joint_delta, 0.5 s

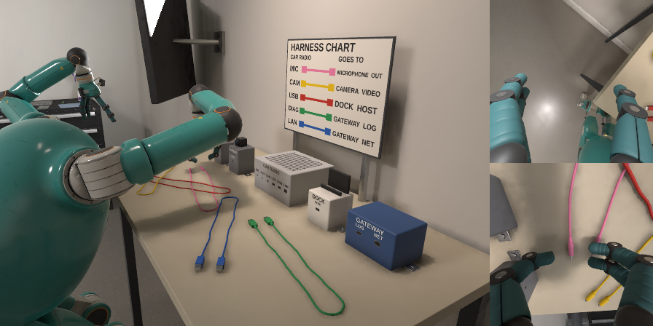R joints 131 41 -74 83 -78 97 89, 531 1 39, 0 -1 -100, -96 29 0, 45, tips 0 -32 129, 12 31 130, -12 31 130. L joints 141 125 -65 126 -67 111 -35, 340 419 165, 24 9 -97, 33 -94 0, 126, tips 0 75 145, 12 -74 147, -12 -74 147. Torso joints 305. Base. Camera -184 -991 432, 65 69 -31, 73 -68 0

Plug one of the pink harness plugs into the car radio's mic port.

R459493481516466460511477t500509500i500486500m500486500 L499499499499499499499500 B500500500
